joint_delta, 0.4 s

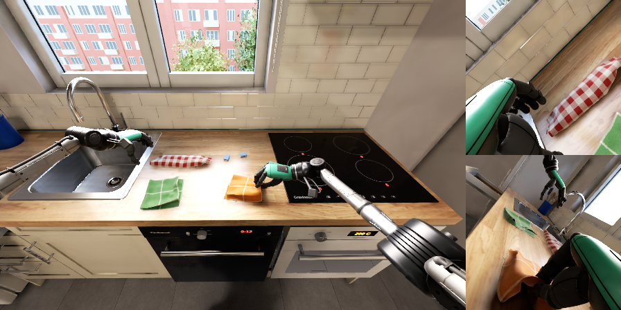R joints 44 26 -44 48 120 -67 -96, 547 -101 203, 10 54 -84, 15 82 55, 0, tips 12 36 125, 17 50 125, 4 51 126, -12 47 121, -28 49 110. L joints 50 58 -52 79 69 -38 1, 622 346 308, 23 -6 -97, -94 24 -24, 73, tips 15 -3 125, 21 -90 125, 4 -91 126, -13 -91 122, -28 -93 108. Torso joints 423. Base. Head 0 39. Camera 88 0 733, 77 0 -63, 0 -100 0

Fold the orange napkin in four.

R496518501452538464445500t505526490i503486494m501493497r500500500l500500500 L500500500499500500499499t500500500i500500500m500500500r500500500l500500500 B500500500 E501500
